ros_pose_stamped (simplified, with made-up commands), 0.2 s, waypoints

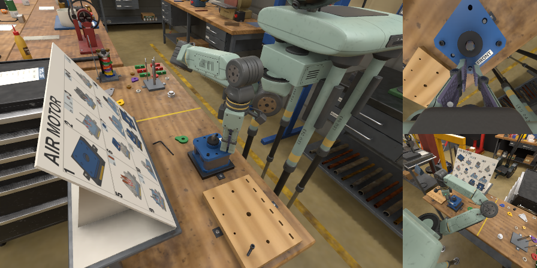R 484 126 80, 0 0 -100, -72 -70 0, 14. Base. Camera 812 504 524, -39 -66 -64, -89 46 7
pose: {position: {x: 0.4845, y: 0.1255, z: 0.0801}, orientation: {x: 0.922, y: -0.388, z: 0.000, w: 0.000}}
gripper: {position: 0.0138}
base: {forward: 0.0000, left: 0.0000, turn_left: 0.000}

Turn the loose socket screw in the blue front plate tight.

pose: {position: {x: 0.4845, y: 0.1253, z: 0.0796}, orientation: {x: 0.989, y: -0.145, z: 0.000, w: 0.000}}
base: {forward: -0.0002, left: -0.0004, turn_left: 0.000}
